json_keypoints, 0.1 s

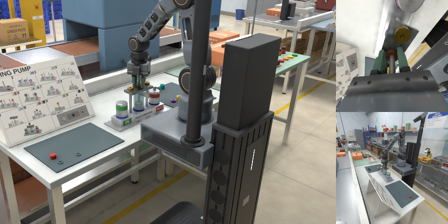R 378 11 162, 0 1 -100, -87 -50 0, 27. Base. Camera -704 1056 730, 59 -69 -43, -75 -66 4
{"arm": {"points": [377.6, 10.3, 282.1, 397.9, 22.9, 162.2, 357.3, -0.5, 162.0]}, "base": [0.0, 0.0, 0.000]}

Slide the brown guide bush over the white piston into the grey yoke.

{"arm": {"points": [377.8, 10.2, 271.0, 394.1, 20.8, 151.1, 361.1, 1.7, 151.0]}}
